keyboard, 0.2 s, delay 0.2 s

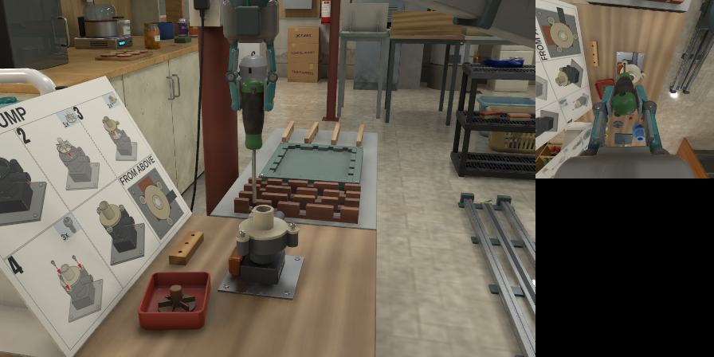R -22 144 710, 0 100 0, 100 0 -9, 32. Base. Camera 407, 0 35 94, 100 0 0

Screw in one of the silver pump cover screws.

> a1 e24 x32
